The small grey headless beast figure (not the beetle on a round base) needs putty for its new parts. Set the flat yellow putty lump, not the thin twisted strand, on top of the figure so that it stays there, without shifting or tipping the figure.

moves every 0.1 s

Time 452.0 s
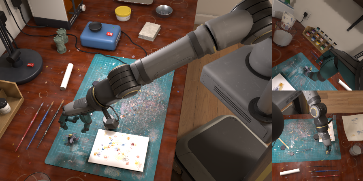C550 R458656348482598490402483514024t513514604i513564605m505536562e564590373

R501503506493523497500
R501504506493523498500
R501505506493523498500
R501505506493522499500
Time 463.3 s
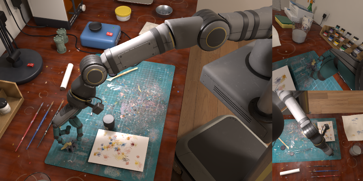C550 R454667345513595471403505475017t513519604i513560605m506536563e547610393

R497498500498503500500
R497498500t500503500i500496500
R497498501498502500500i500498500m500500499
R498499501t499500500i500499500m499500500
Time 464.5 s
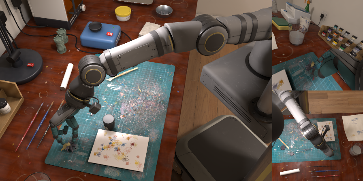C550 R452666344512594467403505478008t513525605i513555606m505536563e546614392

Ri499500500
hold
Rt500502500i500497500
R500499501t500505499i500495499m500500499
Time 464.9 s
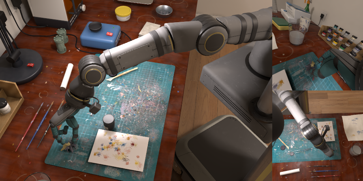C550 R452666344512594467403505478008t513525605i513554606m505536563e546614392

Rt500502500i500498500m500501500
R499499500
Ri500501500e501520495
hold
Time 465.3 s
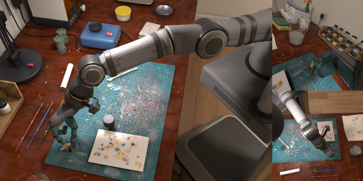C550 R452666344512594467403505478005t513527604i513552606m505537563e546617392

Rm500499500
hold
hold
hold
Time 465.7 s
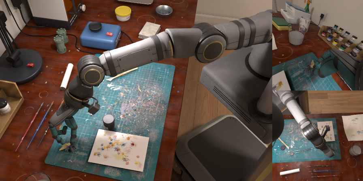C550 R452666344512594467403505478005t513527605i513552605m505536563e547620391

R500499501500501501500e501487502
R501499501500501502500e501474504
R501499501499501503500e502470505
R502500501499501503500
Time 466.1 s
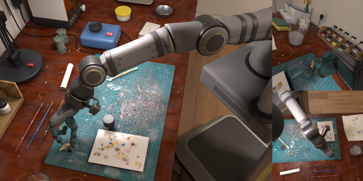C550 R452666344510594467402503479005t513527605i513552605m505536563e547614392

hold
hold
hold
hold
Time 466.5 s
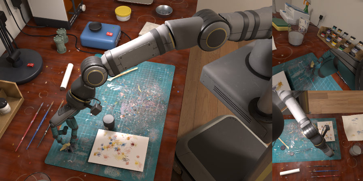C550 R452666344508594467402501479005t513527605i513552605m505536563e547610392

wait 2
R501500501
hold
Rt499500500
hold
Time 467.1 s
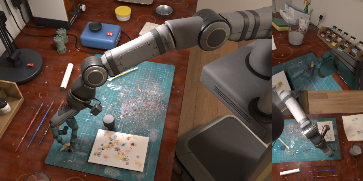C550 R452667344508594467402501479005t513527605i513552605m505536563e547610393

hold
R499500501t499497500i500503500
R498500501t499496500
hold
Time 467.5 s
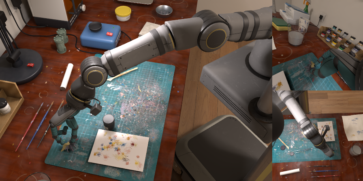C550 R452667344508594467402501479008t512525605i513554605m505536563e547611392

Rt500499500
hold
hold
hold
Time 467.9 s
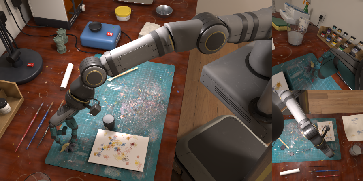C550 R451667344508594467402501479010t512524605i513555605m505536563e547612392

R500498502
hold
R499497503
hold
